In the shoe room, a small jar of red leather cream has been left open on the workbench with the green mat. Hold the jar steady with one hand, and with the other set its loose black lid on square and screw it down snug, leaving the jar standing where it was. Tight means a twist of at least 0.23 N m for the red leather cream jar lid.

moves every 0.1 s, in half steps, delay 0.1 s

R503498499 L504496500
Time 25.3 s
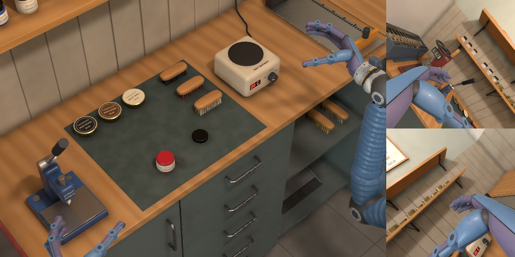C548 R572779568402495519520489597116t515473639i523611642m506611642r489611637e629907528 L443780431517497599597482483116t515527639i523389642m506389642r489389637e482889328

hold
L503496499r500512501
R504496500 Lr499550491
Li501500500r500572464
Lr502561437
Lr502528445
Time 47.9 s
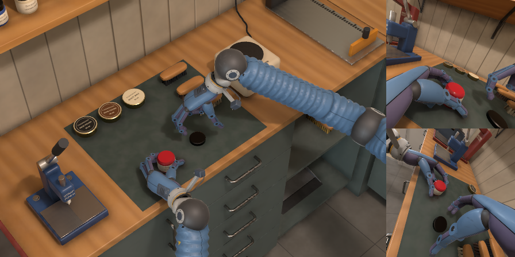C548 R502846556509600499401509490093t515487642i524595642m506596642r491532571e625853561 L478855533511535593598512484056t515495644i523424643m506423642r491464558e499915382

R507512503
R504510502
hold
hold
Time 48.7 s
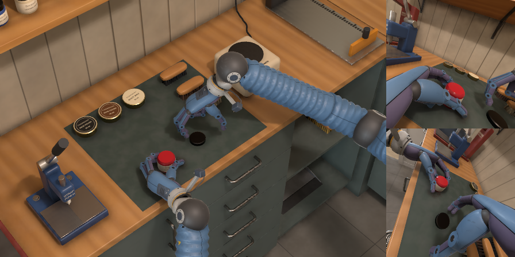C548 R503850557510599499401510491094t515487641i524596642m506596642r491532571e627855561 L478855533511535593598512484056t515495644i524425643m506424642r491464558e499915382

R503520499
R502518501
R503516499
R503516499
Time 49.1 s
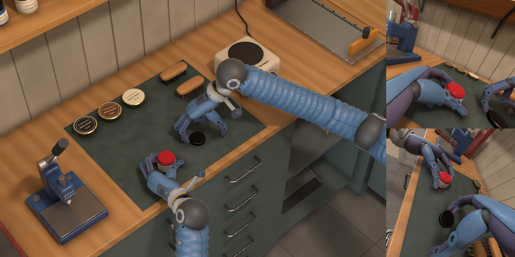C548 R503856557511599499401510491094t515487641i524596642m507596642r491532571e628858560 L478855533511535593598512484056t515495644i524425643m506424642r491464558e499915382

R503520499
R504520502
R504520502i501502500
Ri500502501m500502502
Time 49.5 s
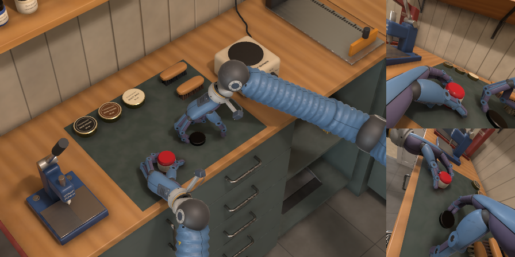C548 R503856557508600499401508491093t515487641i524595642m507595641r491532571e629860560 L478855532511535593598512484056t515495644i524425643m506424642r491464558e499915382

hold
Rt500501503i500497501m499499502
Rt500505501i500494500m500495501
Rt500507499
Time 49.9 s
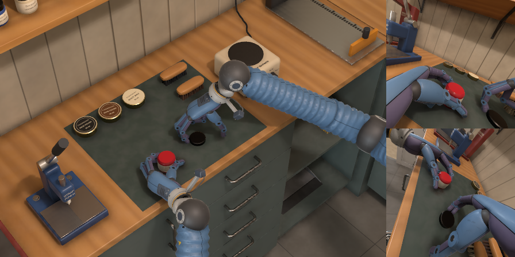C548 R503856557507600499401507491093t515486642i524594642m507595641r491532571e629860560 L478855533511535593598512484056t515495644i524425643m506424642r491464558e499915382

R504518500t500506498i500494501m500495501
Ri500493501m500495502
hold
Rm500495501
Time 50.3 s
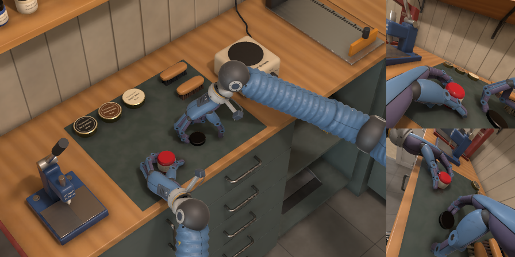C548 R503856557507600499401506491086t514491644i524592641m507593641r491532571e629860560 L478855532511535593598512484056t515495644i524425643m506424642r491464558e499915382

Rt501504499
Rt500504500
Rt500504501
Rt500504501i500499501
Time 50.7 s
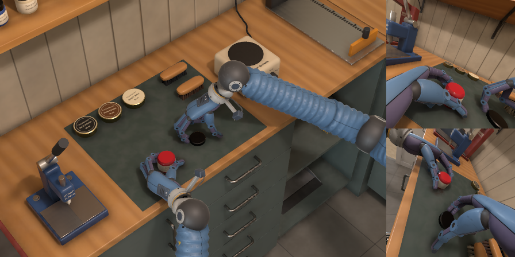C548 R503856557506600499401506491083t515494642i524592642m507592641r491532571e629860560 L478855532511535593598512484056t515495644i524425643m506424642r491464558e499915382

Rt500505501m500500501
hold
Rt500504500
Rt500505500
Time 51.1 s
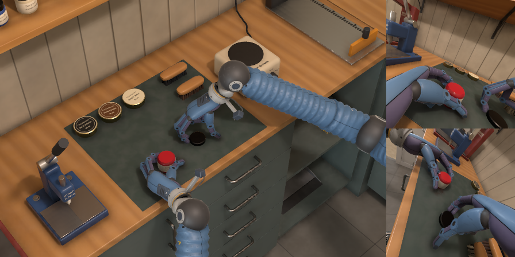C548 R503856557507600499401506491078t515501643i524593642m507593641r491532571e629860560 L478855533511535593598512484056t515495644i524425643m506424642r491464558e499915382

Rt500505501i500499501m500499501
Rt500505500
Rt500505500
Rt500505500
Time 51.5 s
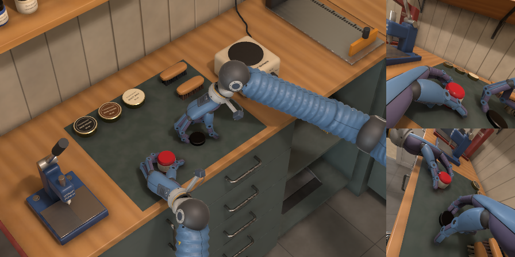C548 R503856557507600498401506491071t515508644i524594642m507594641r491532571e629860560 L478855533511535593598512484056t515495644i524425643m506424642r491464558e499915382

Rt499505500
Rt499505500m500499501
Rt500505500
Rt500505500
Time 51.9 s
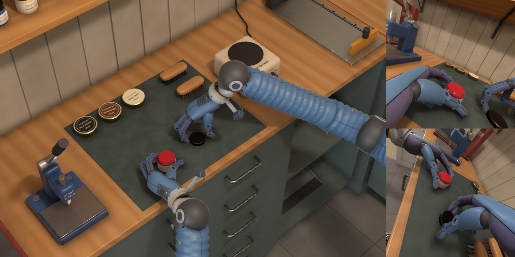C548 R503856557507600498401507491063t515516644i524594642m507594641r491532571e629860560 L478855533511535593598512484056t515495644i524425643m506424642r491464558e499915382

Rt500505500
Rt500505500
Rt500505500
Rt500505500
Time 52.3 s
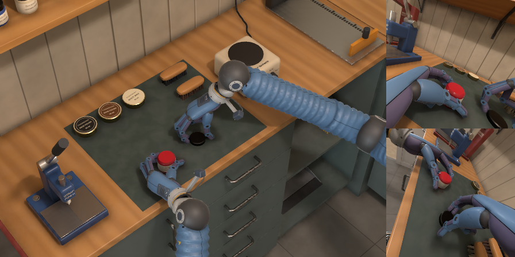C548 R503856557507600498401507491057t515522644i524594642m507594641r491532571e629860560 L478855533511535593598512484056t515495644i524425643m506424642r491464558e499915382

Rt500505500
Rt500505500
Rt500504499
Rt500504499
